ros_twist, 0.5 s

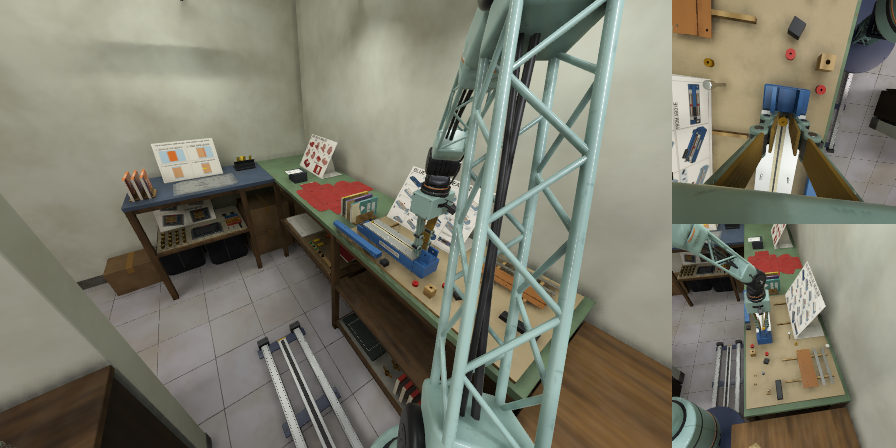R 466 -483 106, 0 0 -100, 0 100 0, 22. Base. Camera 55 163 648, 72 -45 -53, -53 -85 0

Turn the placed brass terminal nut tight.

twist: {linear: {x: 0.041, y: 0.007, z: -0.001}, angular: {x: 0.00, y: 0.00, z: 0.00}}
gripper: {position: 0.022}
cmd_vel: {linear: {x: 0.000, y: 0.000}, angular: {z: 0.000}}
